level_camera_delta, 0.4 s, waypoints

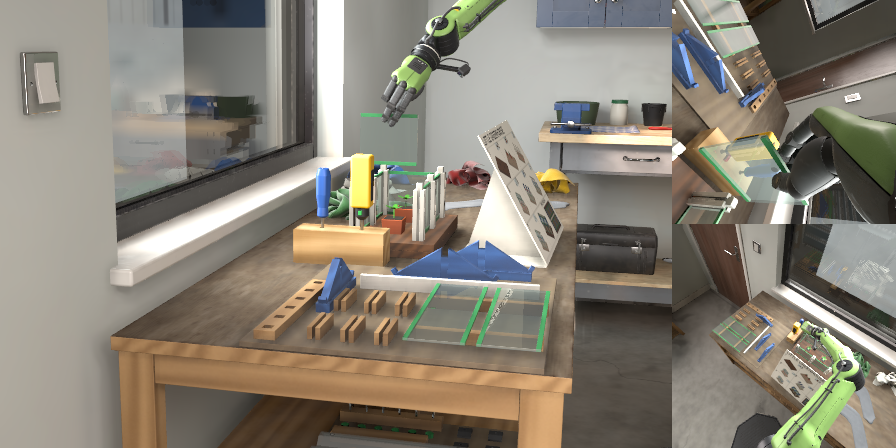R 116 157 1960, -51 85 11, -25 -3 -97, 0, tips 15 39 124, 24 53 125, 6 53 125, -10 38 61. Base. Camera 451, 0 19 98, 100 0 0

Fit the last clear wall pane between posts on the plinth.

R498532500500500500500t501509497i499495498m499495498r500500500 B500500500
